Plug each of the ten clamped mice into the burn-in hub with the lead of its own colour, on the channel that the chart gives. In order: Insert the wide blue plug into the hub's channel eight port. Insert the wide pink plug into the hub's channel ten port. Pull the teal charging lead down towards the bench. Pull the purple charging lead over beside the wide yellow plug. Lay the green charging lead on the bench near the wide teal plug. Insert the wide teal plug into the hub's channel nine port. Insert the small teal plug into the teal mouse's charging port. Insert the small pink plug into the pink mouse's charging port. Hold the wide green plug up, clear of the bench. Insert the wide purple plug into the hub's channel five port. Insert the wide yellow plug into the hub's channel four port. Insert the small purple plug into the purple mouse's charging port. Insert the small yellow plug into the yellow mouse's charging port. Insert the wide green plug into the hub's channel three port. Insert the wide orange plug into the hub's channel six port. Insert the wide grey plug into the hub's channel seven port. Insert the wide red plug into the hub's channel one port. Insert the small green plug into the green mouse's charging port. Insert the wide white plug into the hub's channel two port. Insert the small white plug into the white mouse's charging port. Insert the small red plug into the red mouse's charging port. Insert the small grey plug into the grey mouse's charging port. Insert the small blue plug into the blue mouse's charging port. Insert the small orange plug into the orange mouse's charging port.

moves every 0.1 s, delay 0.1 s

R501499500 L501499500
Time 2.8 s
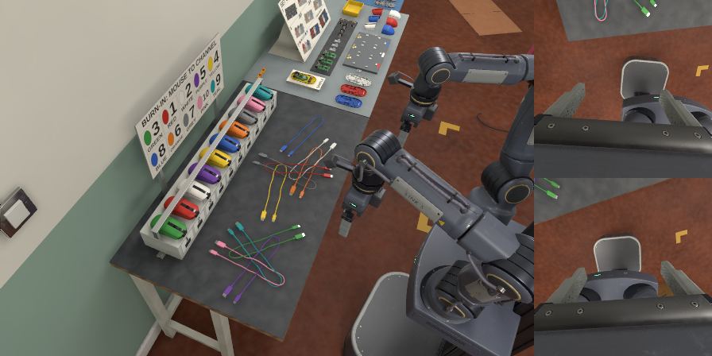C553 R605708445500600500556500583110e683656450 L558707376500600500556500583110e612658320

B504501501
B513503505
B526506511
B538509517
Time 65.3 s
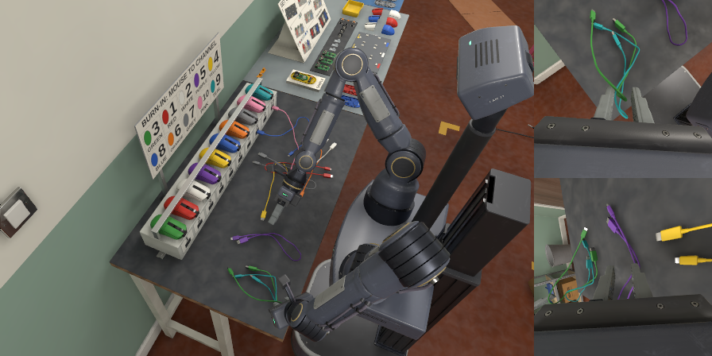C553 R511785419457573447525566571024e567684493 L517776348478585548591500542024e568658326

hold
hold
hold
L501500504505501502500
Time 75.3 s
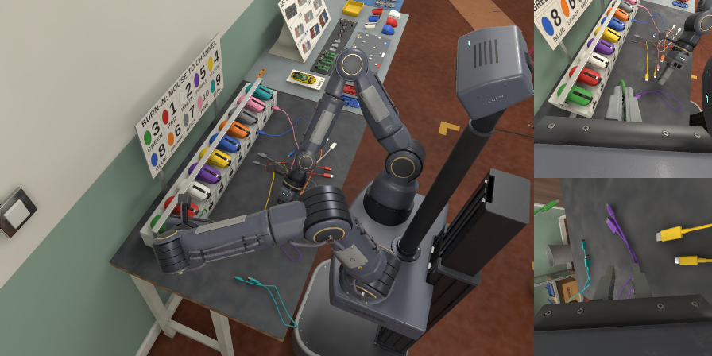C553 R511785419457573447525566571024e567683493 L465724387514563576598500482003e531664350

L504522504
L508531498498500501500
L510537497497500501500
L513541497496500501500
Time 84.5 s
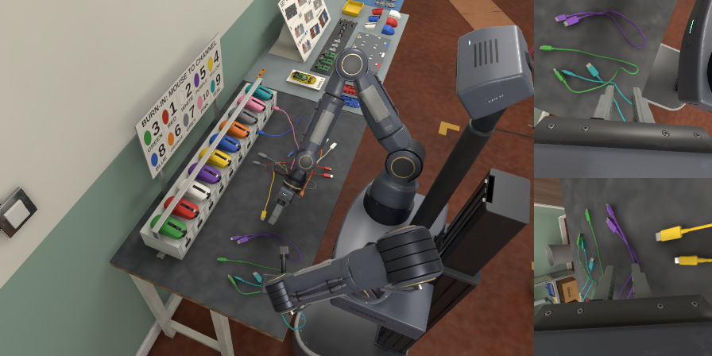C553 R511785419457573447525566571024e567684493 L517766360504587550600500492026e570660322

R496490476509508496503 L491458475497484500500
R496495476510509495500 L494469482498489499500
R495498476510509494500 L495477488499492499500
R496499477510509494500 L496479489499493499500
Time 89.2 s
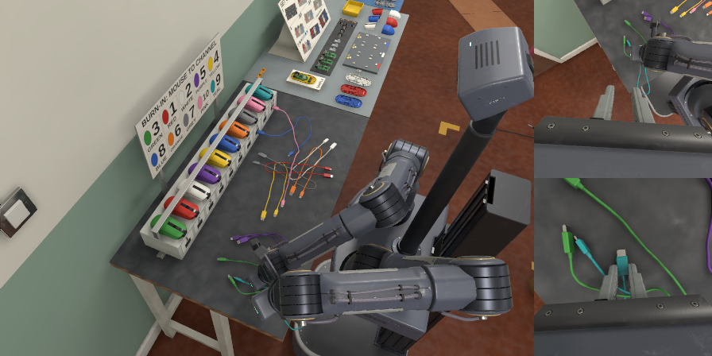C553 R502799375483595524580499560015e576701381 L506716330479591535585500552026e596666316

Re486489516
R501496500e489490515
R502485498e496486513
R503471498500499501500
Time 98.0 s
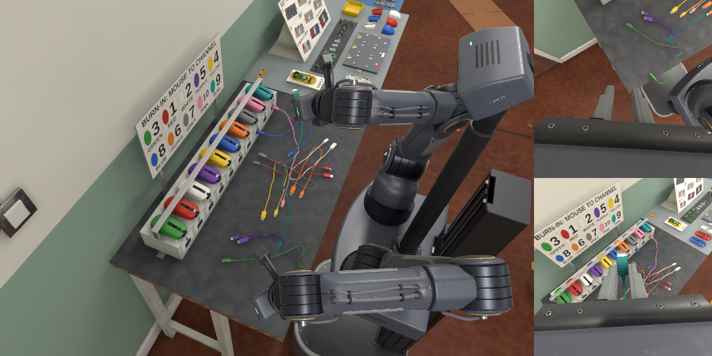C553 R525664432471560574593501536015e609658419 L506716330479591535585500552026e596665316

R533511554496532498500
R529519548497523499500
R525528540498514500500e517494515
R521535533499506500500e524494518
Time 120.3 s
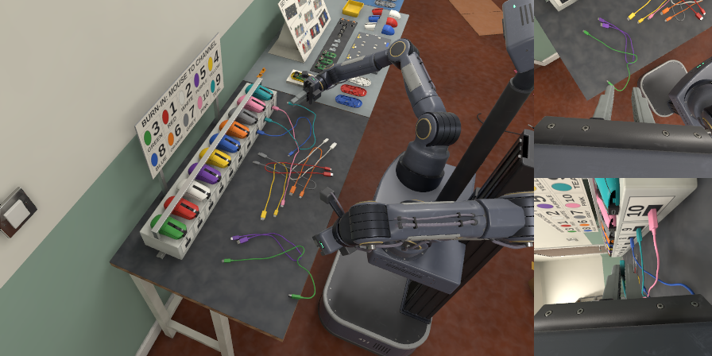C553 R530778556423511437505599511007e631725563 L540716364479591535585500552026e630666350

R479497508494506504500
R490499502
hold
hold
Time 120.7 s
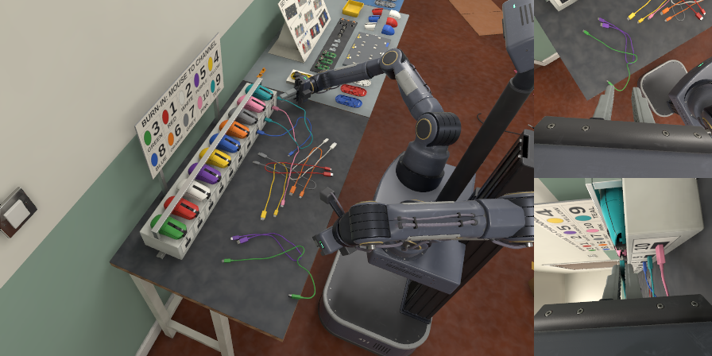C553 R521777561417499444499600500007e627734563 L540716364479591535585500552026e630666350

hold
hold
hold
R500498497
hold
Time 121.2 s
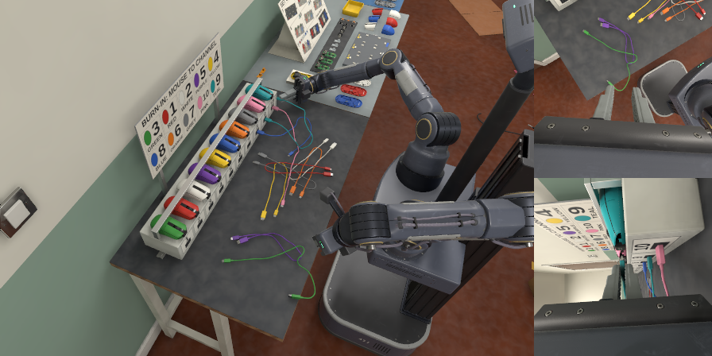C553 R520777560417499444499600500007e627734563 L540716364479591535585500552026e630666350

hold
hold
R498500501500501501500
R495499503
R494499503
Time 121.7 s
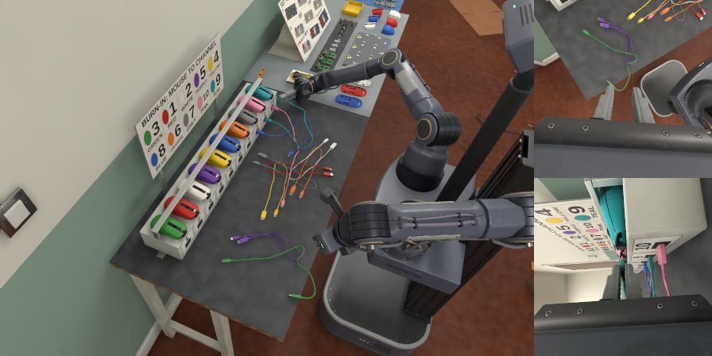C553 R520776560417499445499600500007e627734563 L540716364479591535585500552026e630666350

R494499502
R495500501
R496499501
R495499502497501501500
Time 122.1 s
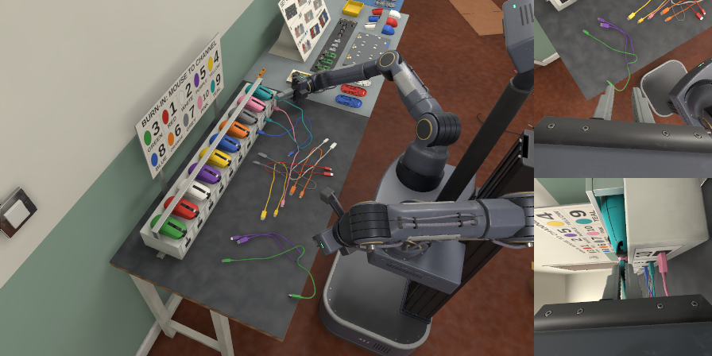C553 R518776561417498445498600500007e625735562 L540716364479591535585500552026e630666350

R494499503495501502500
R493499503496501502500
R494500503
R494500503503502498500
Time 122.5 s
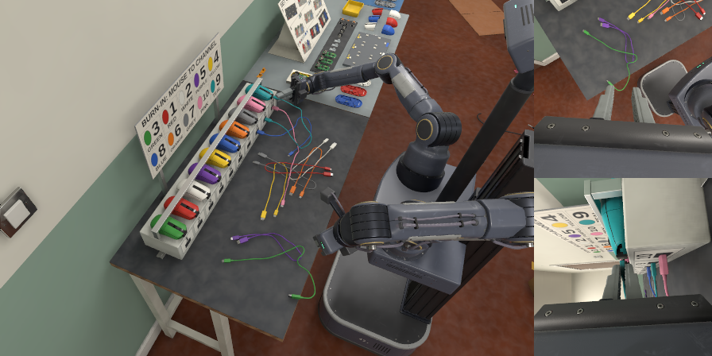C553 R517776561417494444496600495007e623739562 L540716364479591535585500552026e630666350

R493500503507502496500
R493500503509502495500
R495500502507502496500
R495500502503502499500
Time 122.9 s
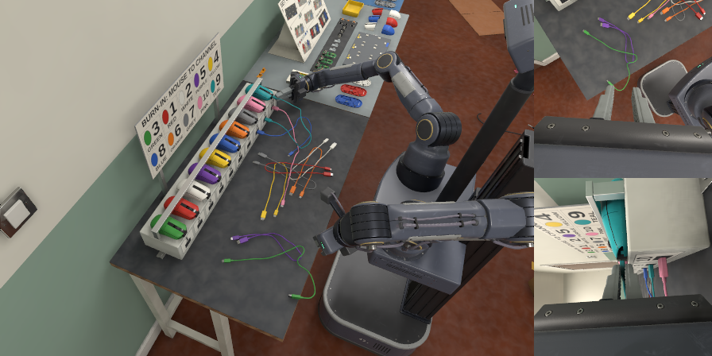C553 R516776562417501444499600503007e623735562 L540716364479591535585500552026e630666350

R494500502499502501500
R494500503496502502500
R493499503496502501500
R492499503
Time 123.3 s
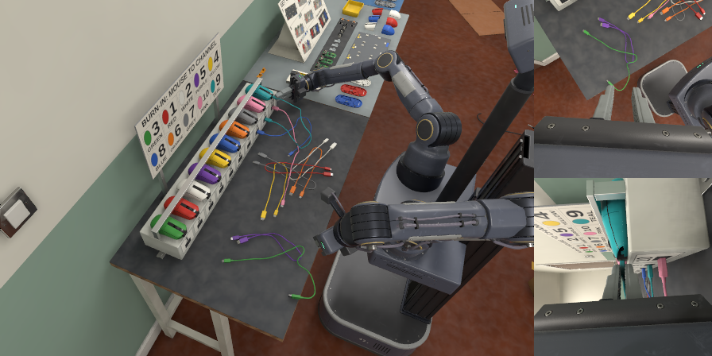C553 R516776562417501444499600503007e622735562 L540716364479591535585500552026e630666350

R491499504499503500500
hold
R492500503
R497500501
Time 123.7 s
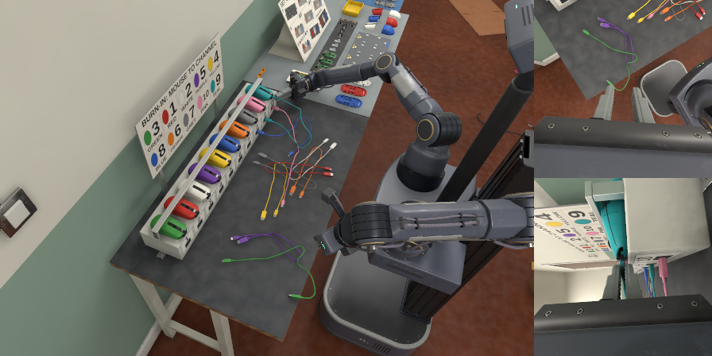C553 R516776562418499443499600500007e622737561 L540716364479591535585500552026e630666350

R502500499
R503500498
hold
hold
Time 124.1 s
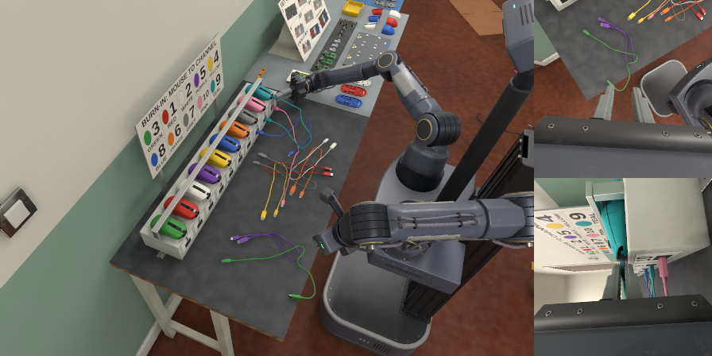C553 R516776562416499445498600500007e624735562 L539716364479591535585500552026e630666350

R502500498500499500510
hold
hold
R502499499
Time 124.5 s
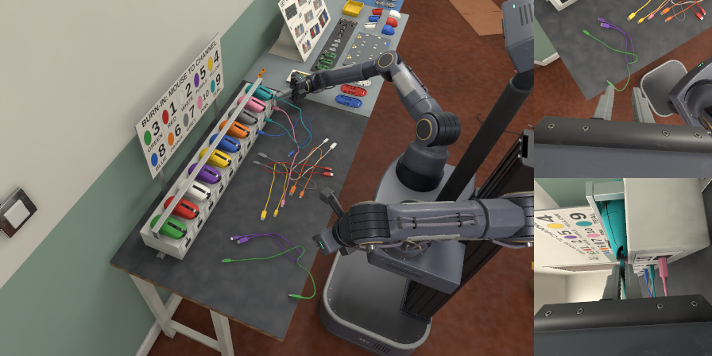C553 R516776562416499445498600500007e624736562 L539716364479591535585500552026e630666350

hold
hold
R502499500
R508499504
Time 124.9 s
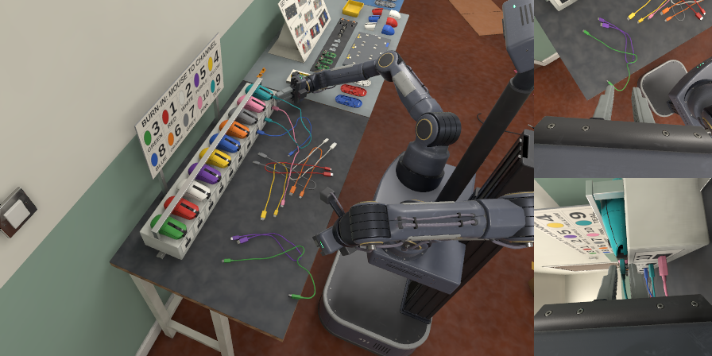C553 R517776562416499445498600500017e624735562 L540716364479591535585500552026e630666350

R517497508
R524484505
R528471497502499498500
R530464489508496491500
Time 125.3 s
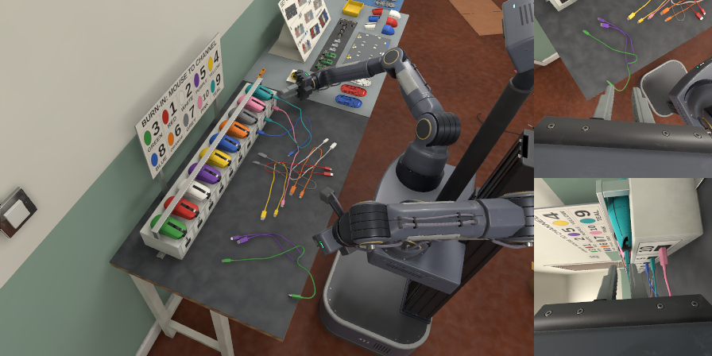C553 R524772564416499445499600500017e629733563 L540716365479591535585500552026e630666350

R530467484515492484500
R525476483522489478500
R521488485526488475500
R518494486529489475500
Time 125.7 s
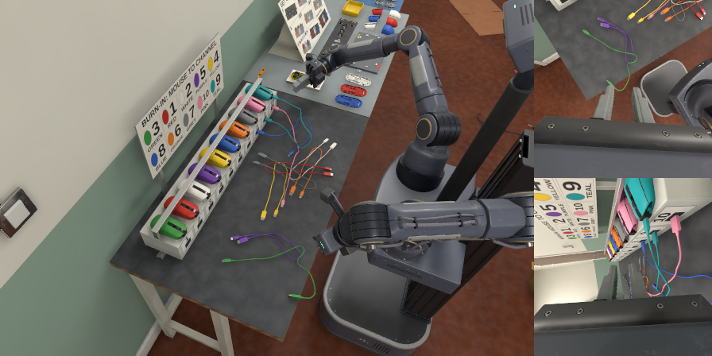C553 R535761558426532440520595525017e636707559 L540716364479591535585500552026e630666350

R518495487530489477500
R519494487531490478500
R519495487532490479500
R519495487533491482500
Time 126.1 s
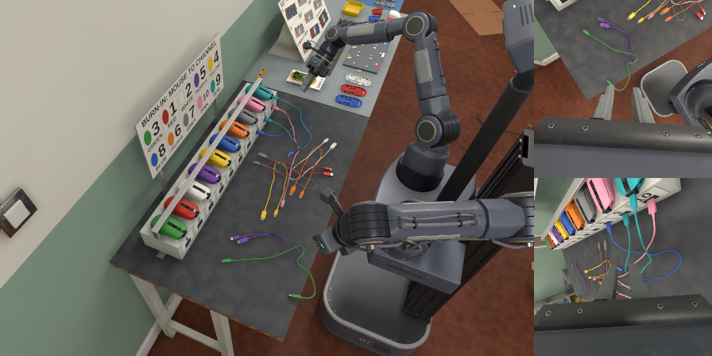C553 R542760553451575455540565564017e631684545 L540716364479591535585500552026e630666350

R519495487533492484500
R518494488532493486500
R516494489530494488500
R513496492523496491500
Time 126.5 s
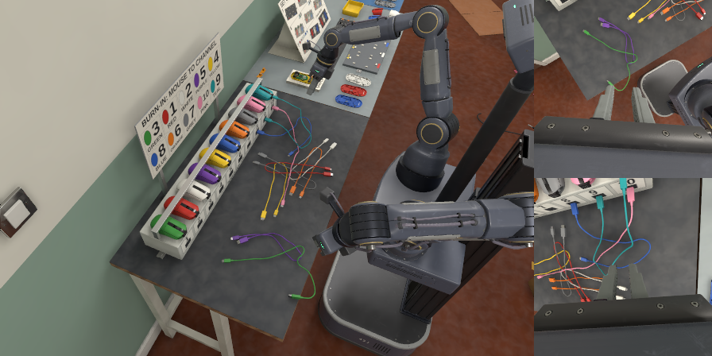C553 R549758548473596490541521589017e631670529 L540716364479591535585500552026e630666350

R509497494516498494500
R505499498508499497500
R502500499503499499500
hold
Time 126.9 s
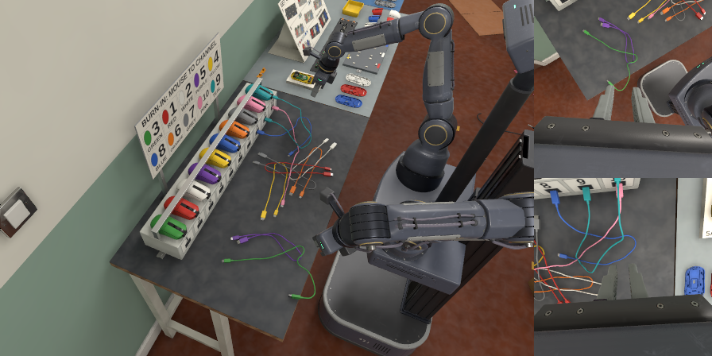C553 R552757547480597509539500592017e631665521 L540716364479591535585500552026e630666350

hold
R501499499
hold
hold
R502500500
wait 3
R497501490500495500506
R493504478500488500500
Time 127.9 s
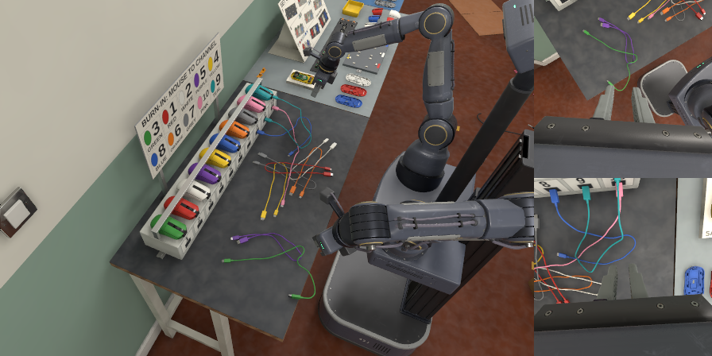C553 R552757546480597509539500592017e631665521 L540716364479591535585500552026e630666350

R489508463500481500500
R486510454500475500500
R483511446500471500500
R483511444500470500500
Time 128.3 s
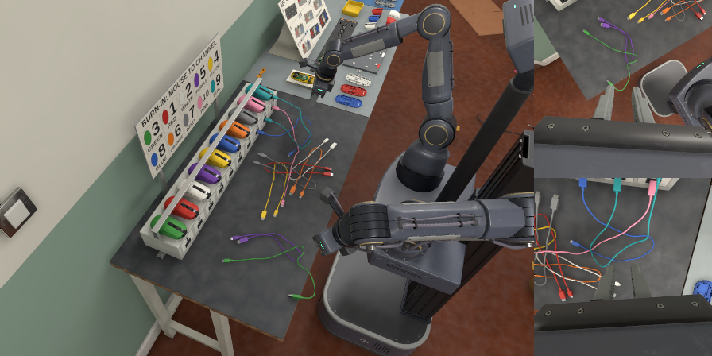C553 R548760533478598504515500599023e629665521 L540716364479591535585500552026e630666350

R483512443500470500500
R482512443500470501500
R482512444500470500500
R482512442500469500500e469515501
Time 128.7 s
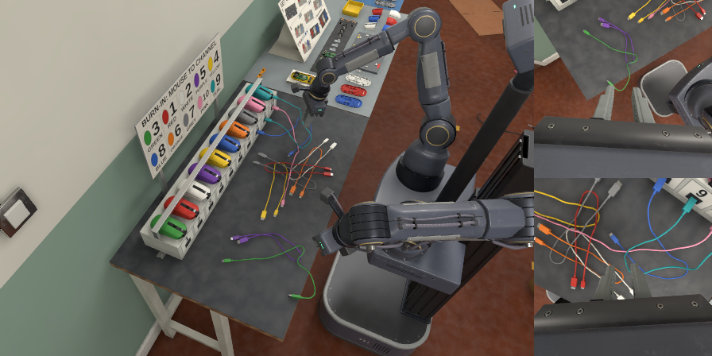C553 R541765510479598495473499596023e620668520 L540716364479591535585500552026e630666350

R482512443499469500500
R483512444499470500500
R482512443499469501500
R483512443500469501500
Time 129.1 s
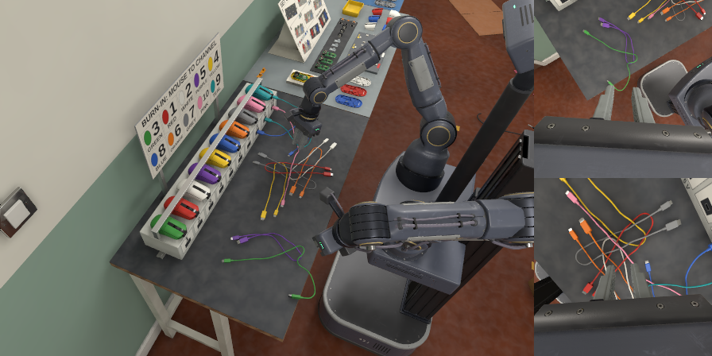C553 R534771487484598486435500576023e607674520 L540716364479591535585500552026e630666350

R483512444500470500500
R483513444500471500500
R485516451499475500500
R488520459499480501500
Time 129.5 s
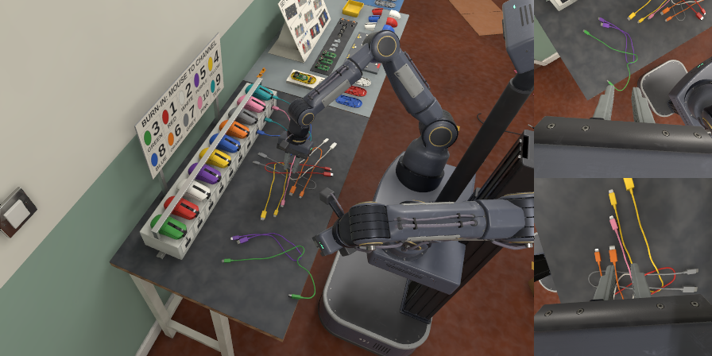C553 R526776464491598480409500542023e591684513 L539716364479591535585500552026e630666350

R493521475500488501500
R497519487500495501500
R499511496
hold
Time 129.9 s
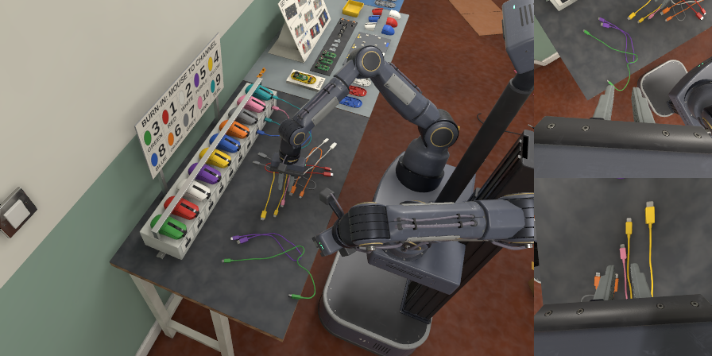C553 R523784451495598478403500523023e581692507 L539716364479591535585500552026e630666350

R501499501
R501499501500500500500
hold
hold
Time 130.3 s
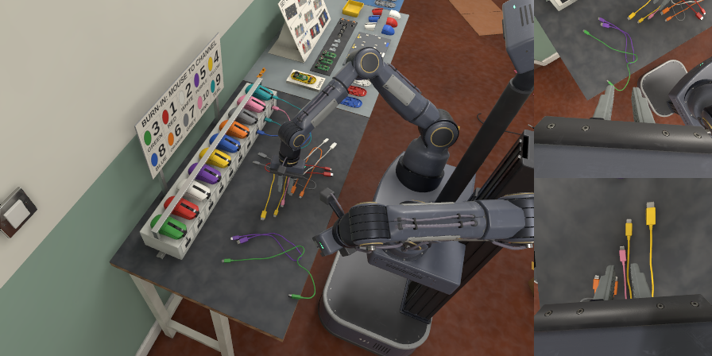C553 R522786451495598478403500523023e581693506 L540716364479591535585500552026e630666350

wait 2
R502499501
R502499502
R501499502
hold
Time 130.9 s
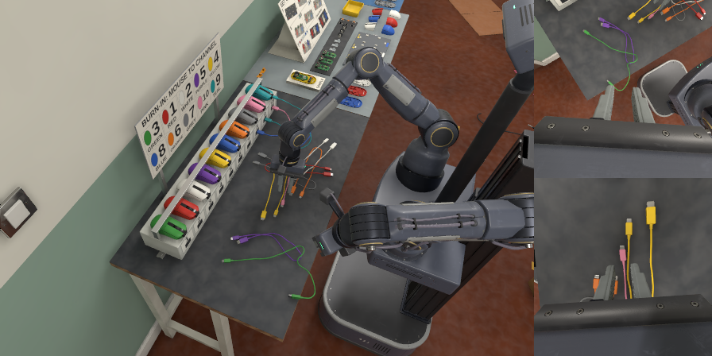C553 R523785451495597478403500523023e581693507 L539716364479591535585500552026e630666350

hold
hold
R500499491500500500478
R499500482500499500500
R499505477
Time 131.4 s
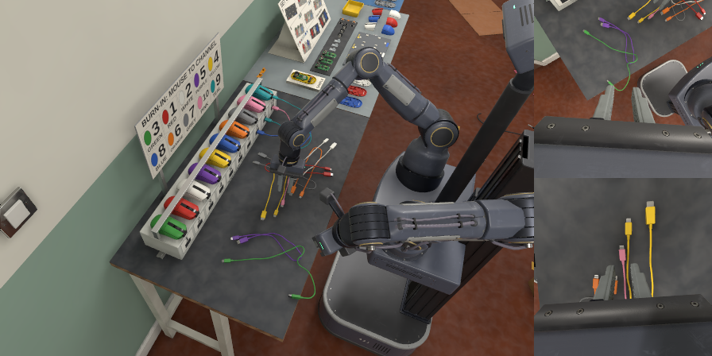C553 R522785451495597478403500523023e581693506 L540716364479591535585500552026e630666350

R499512479
R499521484
R499527490
R498526495
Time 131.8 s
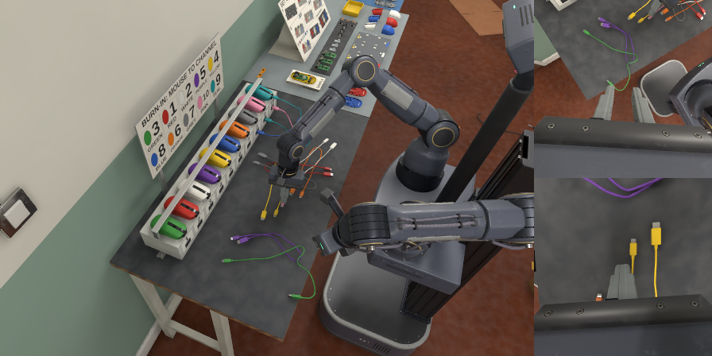C553 R521790442496598478402500522000e577696500 L539716364479591535585500552026e630666350

R497519497500500500517
R498510499
hold
R500499501500500501500
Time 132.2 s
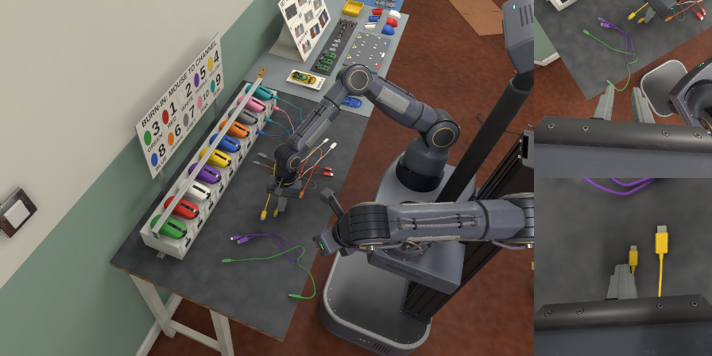C553 R520799440496598479402501522000e573701497 L539716364479591535585500552026e630666350

hold
hold
hold
hold
R502499501
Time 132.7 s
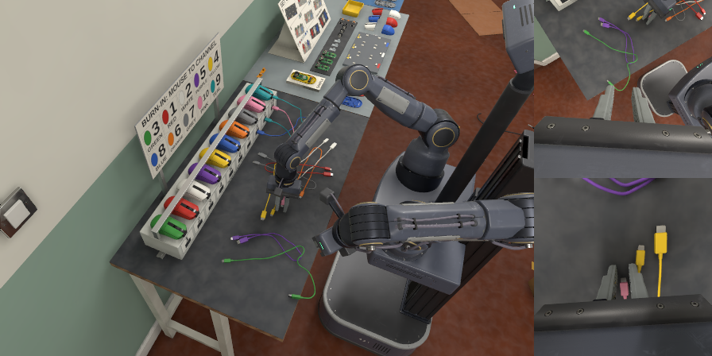C553 R520799440495598479402500522017e573701497 L539716364479591535585500552026e630666350

R503499506
R504499511
R504499515
R505500516
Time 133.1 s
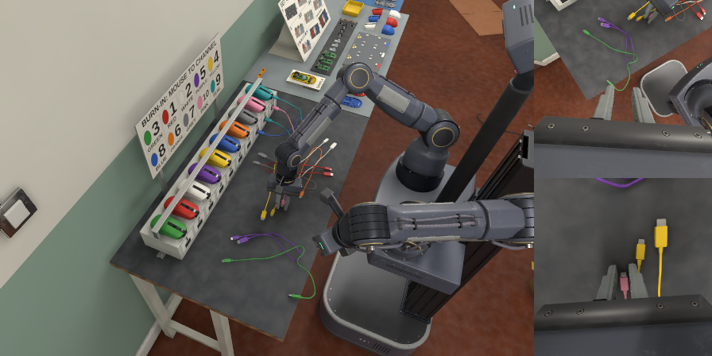C553 R521799443495598479402500522017e574701499 L539716364479591535585500552026e630666350

R505500515
R504499513
R503499508
hold
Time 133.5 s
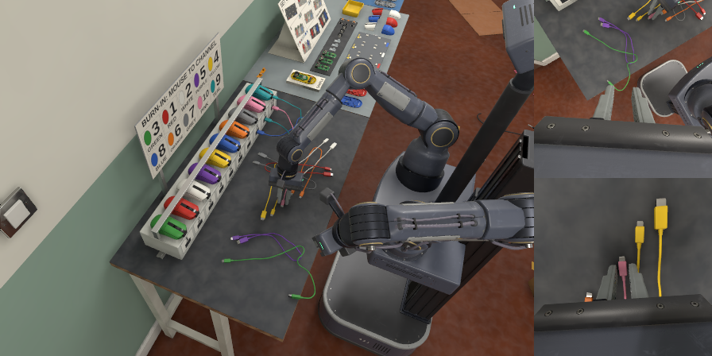C553 R522799449495598479402500522017e576700503 L539716364479591535585500552026e630666350

hold
R501500500500500500483
hold
hold
R501499501
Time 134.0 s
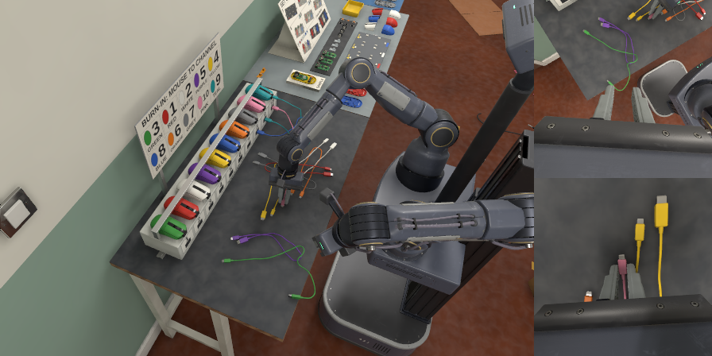C553 R522799449495598479402500522012e576700503 L539716364479591535585500552026e630666350

hold
hold
R501499500
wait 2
R502488503
R504475507500502500500
R514465517500509500500e522473515
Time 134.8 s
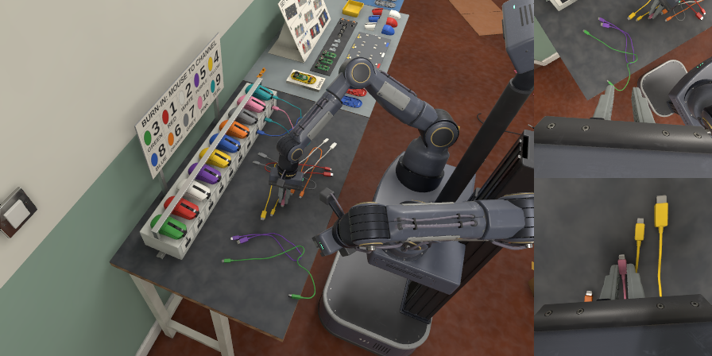C553 R522798449496598479402500522011e576699504 L539716364479591535585500552026e630666350

R525461527500517500500
R534460534500523500500
R538460536500526500500
R539461538500527500500
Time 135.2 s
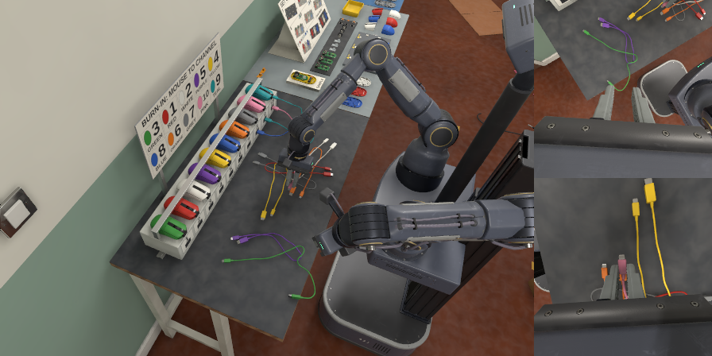C553 R530783459491598480409500541011e589684511 L540716364479591535585499552026e630666350

R539462537500527499500
R538464539500527499500
R537465542500528499500
R533469547500528499500
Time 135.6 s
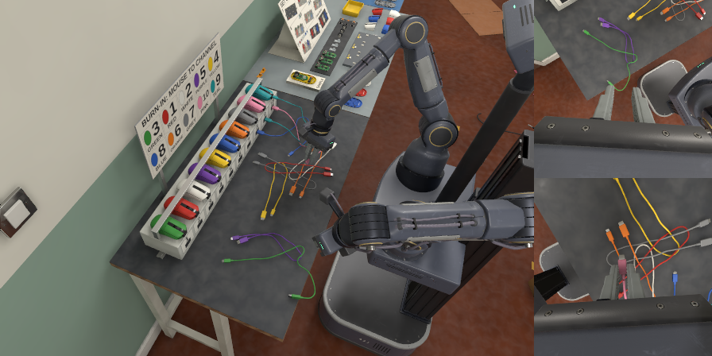C553 R545767474483597485431499572011e613668515 L539716364479591535585499552026e630666350

R530473552500528499500
R524479558500527500500
R519485560500525500500
R515491563500524499500
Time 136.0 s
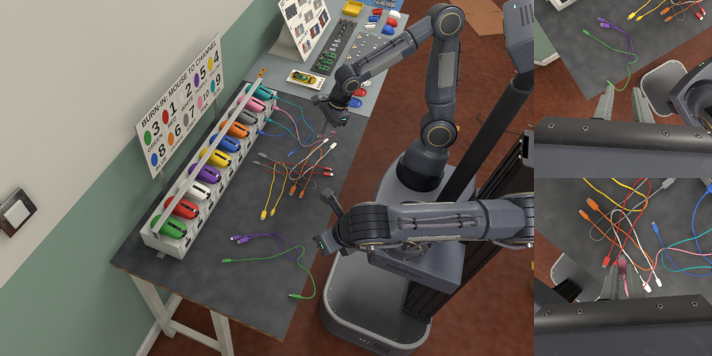C553 R557756495479597492464500593011e636661515 L540716364479591535585499552026e630666350

R511494564500524499500
R502499564500524500500
R491505561501525500500
R473514548501522500500
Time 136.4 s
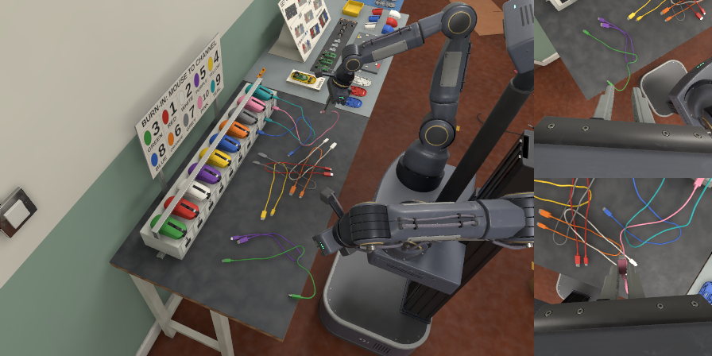C553 R561754521478598499497501600011e643660516 L540716364479591535585500552026e630666350

R457521534501519500500
R446526521501515500500
R442527512501512501500
R440528507501510501500
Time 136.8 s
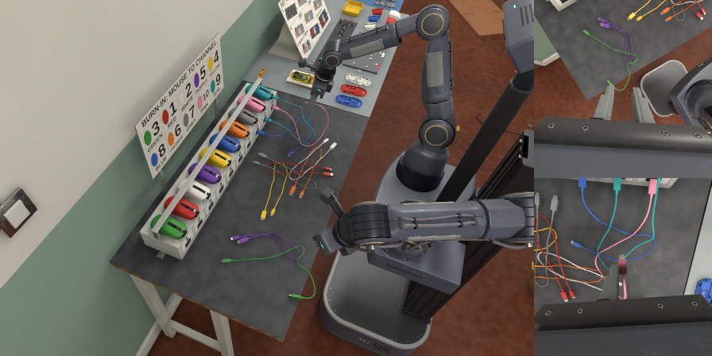C553 R546761536480598505525500597011e626666521 L540716364479591535585500552026e630666350

R444526506500509501500
R451523507500506501500
R460519509500504501500
R471513509
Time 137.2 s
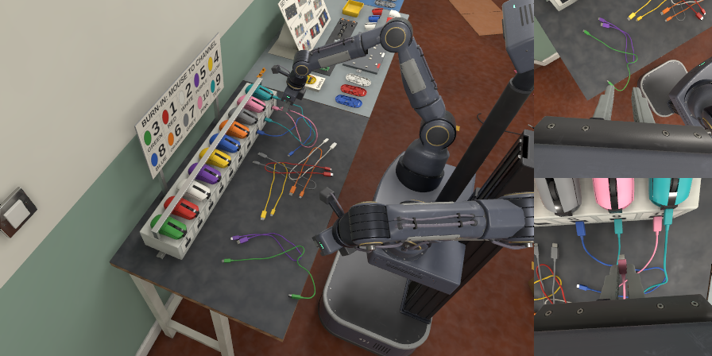C553 R523772540481598508537500593011e603679523 L539716364479591535585500552026e630666350

R479509507
R488505504
hold
hold
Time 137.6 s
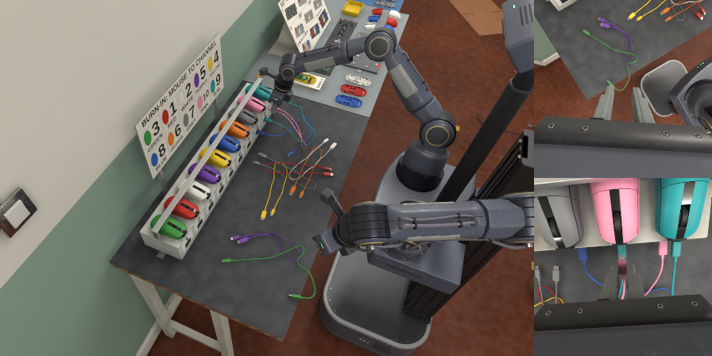C553 R514777542480598508539500592011e595687523 L540716364479591535585500552026e630666350

hold
hold
hold
R500499499
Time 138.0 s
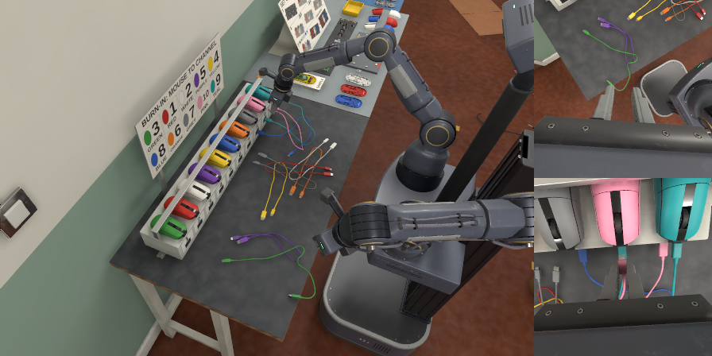C553 R513777542480598508539500592011e595687523 L540716364479591535585500552026e630666350

hold
hold
hold
hold
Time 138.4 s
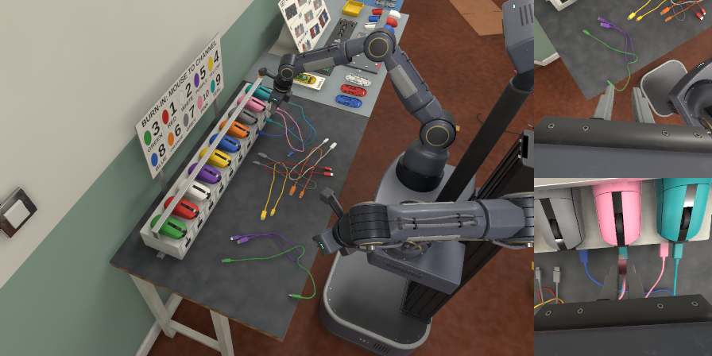C553 R513777542480598508539500592011e595687523 L540716364479591535585500552026e630666350

hold
R499499501501500500500
R496499503
R495499503
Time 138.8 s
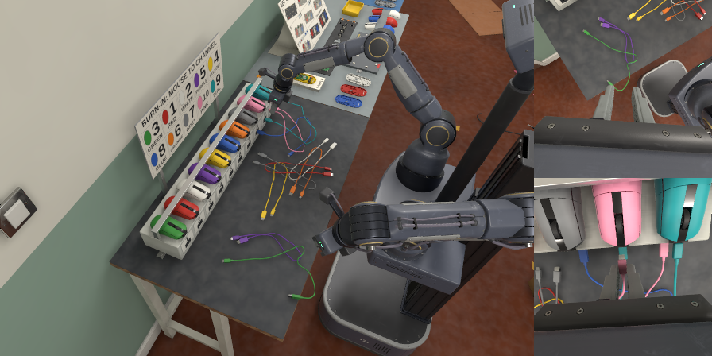C553 R513777542480598509539500592011e595687523 L540716364479591535585500552026e630666350

R496500502
R496499502
R496499502
R496499502
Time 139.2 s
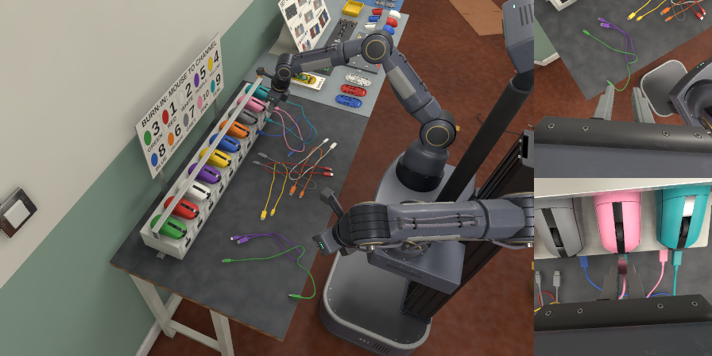C553 R511776543480598509538499592011e593689523 L540716364479591535585500552026e630666350

R495499503
R494500503
R493500504
R493500504
